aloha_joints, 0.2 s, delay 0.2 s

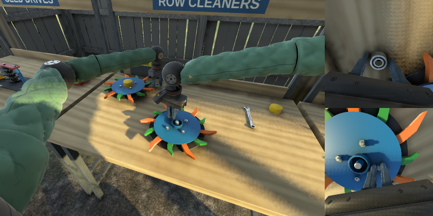R joints 104 14 -107 108 -81 73 108, 633 147 67, 0 0 -100, 30 95 0, 12. L joints 85 41 -89 75 86 -87 -79, 947 331 17, 0 0 -100, -92 38 0, 54. Torso joints 598. Base. Camera 146 31 518, 74 24 -63, 31 -95 0
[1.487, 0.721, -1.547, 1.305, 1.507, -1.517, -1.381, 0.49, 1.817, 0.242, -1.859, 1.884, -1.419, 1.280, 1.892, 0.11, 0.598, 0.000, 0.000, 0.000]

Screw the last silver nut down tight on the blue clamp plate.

[1.487, 0.720, -1.547, 1.304, 1.507, -1.516, -1.381, 0.49, 1.855, 0.230, -1.902, 1.883, -1.388, 1.237, 2.625, 0.00, 0.598, 0.000, 0.000, 0.000]
